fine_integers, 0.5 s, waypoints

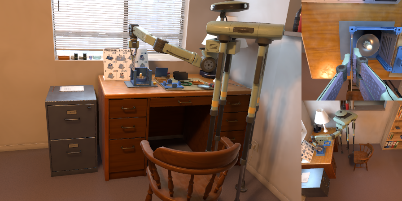R 860 -27 226, 0 0 -100, -75 -67 0, 2. Base. Camera -252 1900 576, 41 -86 -31, -89 -45 5
86024,-2743,22608,-28661,12820,16,230,0,0,0

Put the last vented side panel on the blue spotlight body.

85999,-2740,18442,-28663,12818,24,1,5,-1,0
